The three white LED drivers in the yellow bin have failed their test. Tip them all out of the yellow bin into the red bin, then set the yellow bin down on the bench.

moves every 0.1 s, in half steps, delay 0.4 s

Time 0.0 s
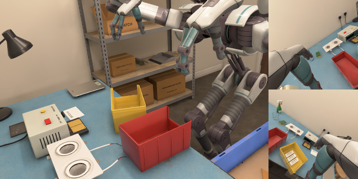C525 R491553519501600500415501448119t521486652i530630654m506630655e468526637 L543550395500600500586500552119t522514652i530370654m506370654e656565407

hold
R489512483500504500500t500503501i500497501m500496500
R471532456499512501500t500507501i500493501m500493500
R454554430500518503500t500510501i500490501m500490500
R446570419500520503500t500511501i500489500m500489500
R444584417500522503500t500510500i500490500m500489500e485526425
R446592422497522503500t500511500i500490500m500489500e487532429
R451598427497520506500t500510500i500490500m500489500e488538431
R455604432497520506500t500510500i500489500m500489500e489546429
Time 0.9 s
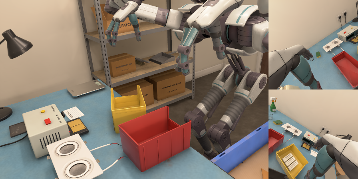C525 R484560509500600500410500455106t521495653i530620655m506622654e466527629 L543550396500600500586500552119t522514652i530370654m506370654e656565407

R460610436499520504500t500511500i500489500m500489500e492548429
R462614442497522503500t500510500i500489500m500489500e494550436
R469612454497520503500t500509500i500489500m500488500
R478606466497520506500t500509500i500490500m500489500
R487576479499514504500t500509500i500495500m500495500
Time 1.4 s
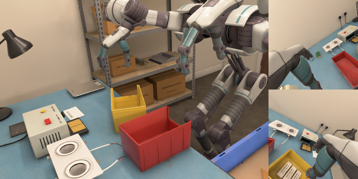C525 R471584491498600500404498473074t521510653i530604655m506605654e463536611 L543550395500600500586500552119t522514652i530370654m506370654e656565407

R496540490t500498500m500499500
Rt500506499i500493499m500496499
R501498501499500501500t500501500i500498500m500498500
Rt500501500m500499500
R500508500t500509499i500496499m500497500
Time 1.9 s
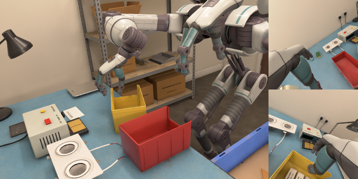C525 R465608482495600500401495488046t521524654i530590655m506590655e462548597 L543550395500600500586500552119t522514652i530370654m506370654e656566407

R497536497t500502500i500501500m500501500
R499566496
R503582497m500502500
R510582499
R516572502
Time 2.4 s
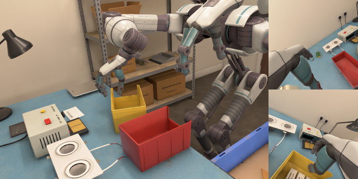C525 R465610482495600499401495488038t521528653i530585654m506587654e462549596 L543550395500600500586500552119t522514652i530370654m506370654e656565407

R517560503
R514546500
R510536502
R506520500
hold
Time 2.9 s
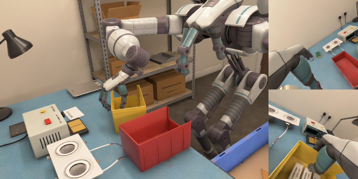C525 R467629481495600500401495488041t521527653i530588655m506589654e461559594 L543550395500600500586500552119t522514652i530370654m506370654e656566407

hold
Rt500502500
Rt501512501
Rt504526495
Rt505531490
Rt505530488
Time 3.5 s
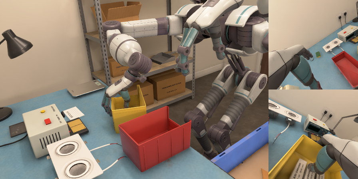C525 R468635482495600500401495488041t521527653i530589655m506589654e461563593 L543550395500600500586500552119t522514652i530370654m506370654e656565407

Rt505528485
Rt506526482
Rt506524480
Rt505523479
Rt504521478
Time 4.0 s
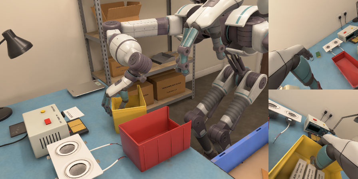C525 R468635481495600500401495488014t525554648i530589655m506589654e461563593 L543550395500600500586500552119t522514652i530370654m506370654e656566407

Rt503521478
Ri500493499
R500498500499502499500t503518481i500492499m500494499
Rt503517482i500491499
hold
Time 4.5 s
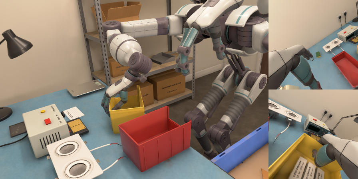C525 R468635482494600500401494488000t530579633i530595655m506594655e461563593 L543550395500600500586500552119t522514652i530370654m506370654e656566407

R501488501501496499500
R504468501503488497500
R507448504504478496500
R510438507507470493500
R511426509509466492500
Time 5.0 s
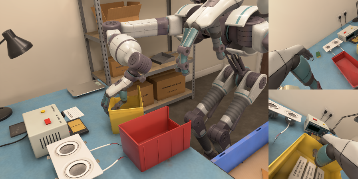C525 R468635482495600499401495488000t530580631i530596655m506595655e461563593 L543550395500600500586500552119t522514652i530370654m506370654e656566407

R513410504507466493500m500498500e501444533
R514398500499466496500t502515484i501485499
R521396496489466497500
R527406493482466496500m500497499
R530418488479466493500
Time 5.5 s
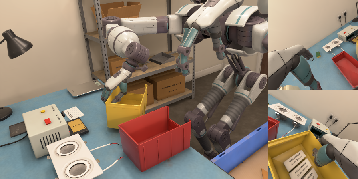C525 R471623483499600504405500469000t531582630i529602655m506592655e461556599 L543550395500600500586500552119t522514652i530370654m506370654e656566407

R531432483477466488500
R536442479480468486500
R540448475480468483500
R543454472482468481500
R546458469483468480500e497516511
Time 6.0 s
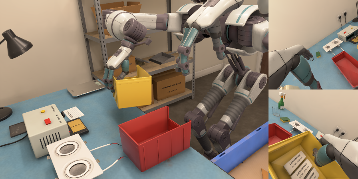C525 R476602481500600496417498444000t531582630i530601655m506593655e461547610 L543550395500600500586500552119t522514652i530370654m506370654e657565407

R548462464486468477500e497520494
R553468460488468476500e497522483
R554470455489468474500e497528472
R557474455492468472500m500492499e499528459
R556478454495470472500
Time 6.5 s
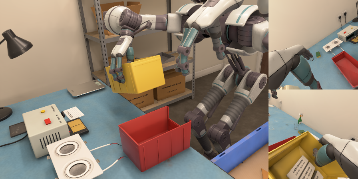C525 R487587474517597481438495421000t531582630i530601655m505595655e460550616 L543550395500600500586500552119t522514652i530370654m506370654e657565407

R558480451496470473500
R559484448499468473500m501490498
R563484444500468472500i499488499
R566486441503470472500
R571488438506472472500
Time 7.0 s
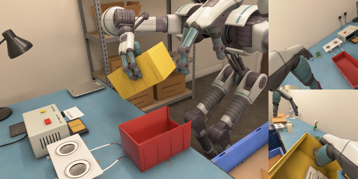C525 R501580464539590480459497409000t530582630i531599655m505598656e460556608 L543550395500600500586500552119t522514652i530370654m506370654e656565407

R574488436507472470500
R580490433510474470500e538536387
R583494430512474472500e546528382
R581494432513476473500e552524387
R577496436513480473500e555524396
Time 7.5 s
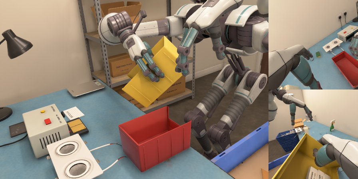C525 R519576449565576495488503401000t529582630i530599655m505600656e463567586 L543550395500600500586500552119t522514652i530370654m506370654e656565407

R557496452512486480500
R529498478
R504496496
L499498504
hold
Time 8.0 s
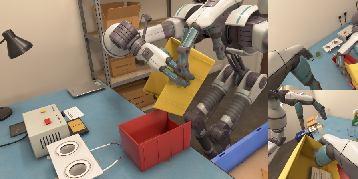C525 R540573433580558517512512401000t529582630i530598655m505601656e475575558 L543550395500600500586500552119t522514652i530370654m506370654e656565407

R500498500 L500500500
hold
R490498498504500493500
R476500493509498480500
R462504484513496470500
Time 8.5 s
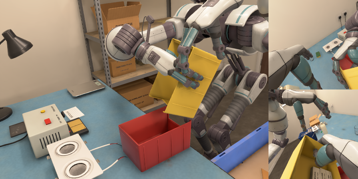C525 R544573430582554521516514402000t528582630i530598655m505602656e478577553 L543550396500600500585500552119t522514652i530370654m506370654e657565407

R458508477513494465500
R458510477513494465500
R459514478515494463500e530530465
R458512480516494465500e527514468
R458512480516496465500e524504468
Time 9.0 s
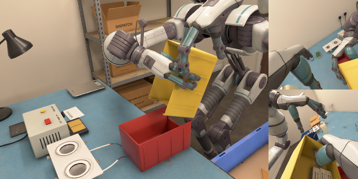C525 R540573428587543523518516403000t528582630i530597655m505602656e480581551 L543550396500600500586500552119t522514652i530370654m506370654e657565407

R456508481516498465500e522500471
R456502481517498463500e524498473
R458500483517500463500e522498471
R459498481515500463500e526500469
R459502481515500463500e529502469
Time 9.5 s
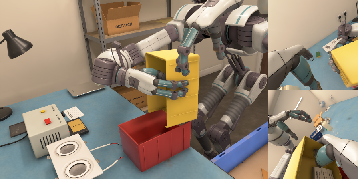C525 R530575423595511531528519406000t528581630i530597655m505603656e487588542 L543550395500600500586500552119t522514652i530370654m506370654e656565407

R462504484515500463500e527506468
R466506486514500466500e524506473
R470506487513500470500e526512475
R479506490510500479500e521512482
R492502497506500489500e509508492
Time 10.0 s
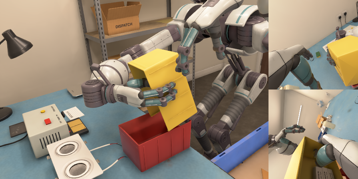C525 R518574418593478530535519408000t528581630i530597655m505603656e493588535 L543550395500600500586500552119t522514652i530370654m506370654e656565407

Re501502499
R501498501501500499500
hold
hold
hold
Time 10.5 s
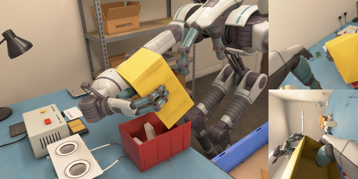C525 R511575415586456527538519410000t528581630i530597655m505601656e499590530 L543550395500600500586500552119t522514652i530370654m506370654e656565407

hold
R515492507494500514500
R534488514487502530500
R549488522481504544500e439468549
R553494526480504548500e437462559
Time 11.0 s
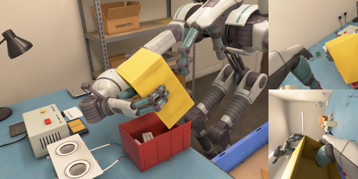C525 R511575415585455527539519410000t528581630i530597655m505602656e499590530 L543550395500600500586500552119t522514652i530370654m506370654e657565407

R558496527480504551500e440454559
R562494526478506552500e444446557
R563492528478504552500e453448552
R562484529478502552500e463454545
R556482529478502552500
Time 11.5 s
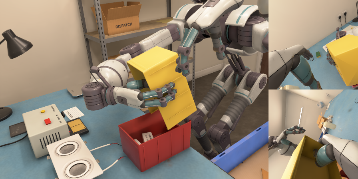C525 R520574419594482529533517407000t528581630i530597655m505602656e490585538 L543550395500600500586500552119t522514652i530370654m506370654e657565407

R546482530477502551500
R521486541478504549500
R494492554480510548500e457450576
R448496567481520544500
R417500576483526539500
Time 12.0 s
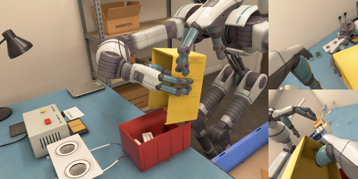C525 R535574425592530526523512404000t528581630i530597655m505601656e479573550 L543550395500600500586500552119t522514652i530370654m506370654e656565407

R396502580487530535500
R397506578491532534500e463436634
R399510574495534535500e476424630
R402512571500536537500e490410622 Le500498500
R406516570504540535500e502406608
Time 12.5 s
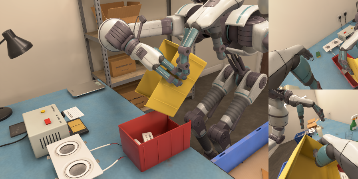C525 R529575439574567508508502400000t528581630i530597655m505600656e468560572 L543550395500600500586500552119t522514652i530370654m506370654e657565407

R412522564508542534500e512404589
R419524557510544533500
R425528549512546533500
R430534543515546530500
R435538539518546527500
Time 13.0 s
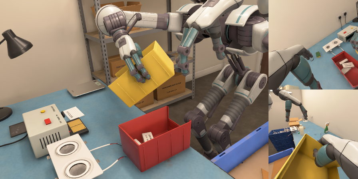C525 R503579457549586485477496403000t529581630i530597655m505599656e462541604 L543550395500600500586500552119t522514652i530370654m506370654e657565407

R437544533521548524500e517454483
R442550529522548523500m501492498e516462462
R447558524524548521500i500488499e503496449
R452568519525548517500e499512434
R455584514527548513500
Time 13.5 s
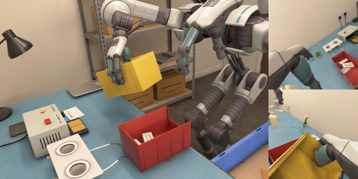C525 R484586469522596480446495416000t529582630i530598655m505597656e467523616 L543550396500600500586500552119t522514652i530370654m506370654e657565407

R462598510527548510500
R473612504520542506500
R484616501511532503500e496548428
R493604501506518500500e496546448
R497582500
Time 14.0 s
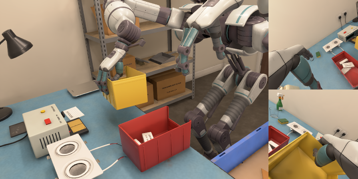C525 R468603477500600496415498448000t530582630i530599655m506595655e468522604 L543550396500600500586500552119t522514652i530370654m506370654e657565407

R500556500
R503538500
R503520500
Ri500492500
R500510500501500501500
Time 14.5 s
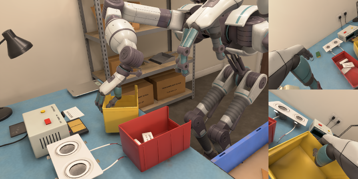C525 R463630479498600506405499470000t530582629i530600655m506594655e467532589 L543550395500600500586500552119t522514652i530370654m506370654e657565407

hold
hold
Rt497483509i500499500m500499500
Rt500481510i500499500m500499500
Rt503478512i500501500m500501500
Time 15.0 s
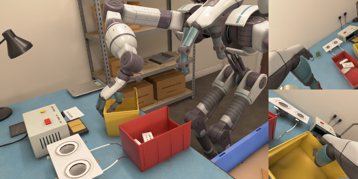C525 R463634478498600506405500470000t530582629i530600655m506593655e466535588 L543550396500600500586500552119t522514652i530370654m506370654e657565407

R503506500t501477510i500501500m500501500
Rt496477509
R501500501t493476508
Rt494482505
hold
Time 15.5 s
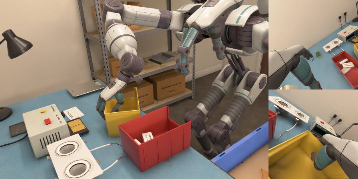C525 R463635478498600506405500470010t530565638i530599655m506593655e466535588 L543550395500600500586500552119t522514652i530370654m506370654e657565407

Rt498496500
Rt499499500
hold
hold
R486474497t497487504i500496499m500503499
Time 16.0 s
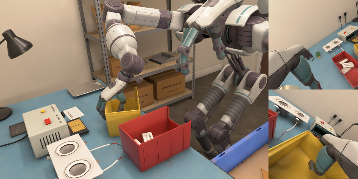C525 R463635479497600506405499470041t525535649i530600655m506594655e466535587 L543550395500600500586500552119t522514652i530370654m506370654e657565407

R475444497t497482504i500499499m500506499
R473412498t498480504i500503500m500509500
R486400503t499484501i500509500m500511500e511446526
R497392503t500487500i500511500m500511500e514442526
R508390506t500488500i500511500m500511500e517440526
R522396514t500488500i500511500m500511500e517444528
R535398519t500488500i500511500m500511500e518444530
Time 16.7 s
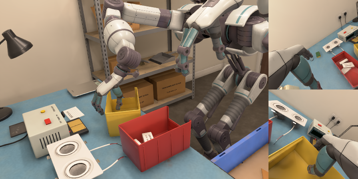C525 R460625478497600506405499470060t521519653i530599654m506599654e467531590 L543550395500600500586500552119t522514652i530370654m506370654e657565407

R544412524t500489500i500511500m500511500e508470528
R546428525t500489499i500510500m500511500e500492525
R531460517500500500500t500491499m500511500e497502517
R513486507i500506499m500507500e499504504
Re499504499
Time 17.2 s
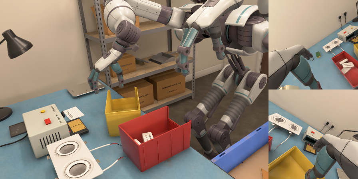C525 R463599481497600506405499470097t521499653i530616655m506616654e471516597 L543550395500600500586500552119t522514652i530370654m506370654e657565407

hold
hold
hold
hold
hold
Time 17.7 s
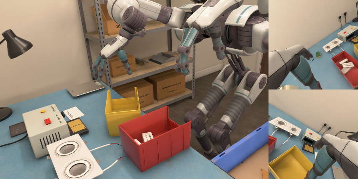C525 R470589484497600505405499469119t521487652i530628654m506630655e471515601 L543550395500600500586500552119t522514652i530370654m506370654e657565407

hold
hold
hold
hold
hold
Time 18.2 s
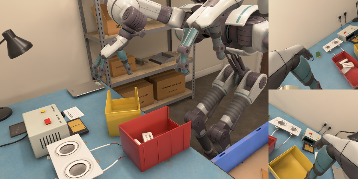C525 R470589484497600506405499469119t521487652i530628654m506630655e471515601 L543550395500600500586500552119t522514652i530370654m506370654e657565407

hold
hold
hold
hold
hold
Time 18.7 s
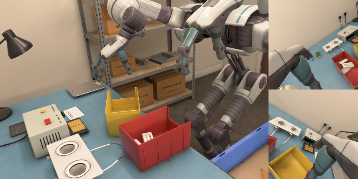C525 R470589484497600506405499469119t521487652i530628654m506630655e471515601 L543550395500600500586500552119t522514652i530370654m506370654e657565407

done
